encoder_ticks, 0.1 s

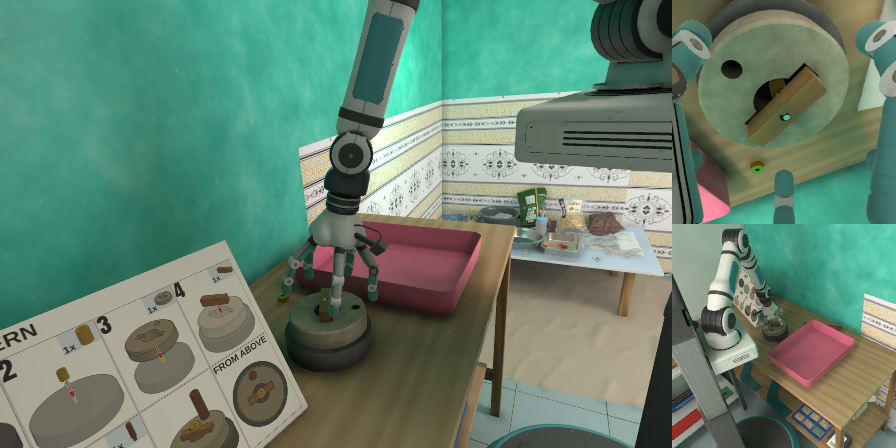R joints -46 48 112 5 6 7, 424 386 133, 17 19 -97, 80 54 25, 132, tips 0 -86 146, 81 -26 146, 48 66 147, -32 44 151, -78 -25 147. Torso joints 848. Base. Camera -72 804 489, 69 -63 -34, -70 -71 -10
1520,2591,3322,2106,2111,2126,132,0,-86,146,81,-26,146,48,66,147,-32,44,151,-78,-25,147,848,0,0,2048

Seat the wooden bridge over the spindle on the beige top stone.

1521,2610,3249,2065,2249,2328,158,0,-90,147,85,-28,147,53,73,146,-53,73,147,-85,-28,147,848,0,0,2048
